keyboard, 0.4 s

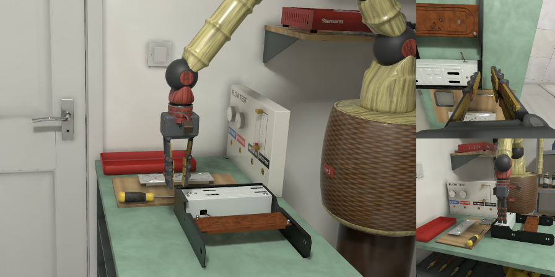R -55 491 1316, 0 100 1, -94 0 -33, 29. Camera 620, 1 27 96, 100 -5 0

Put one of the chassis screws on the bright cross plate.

> d46 f3 s63 e35 x2
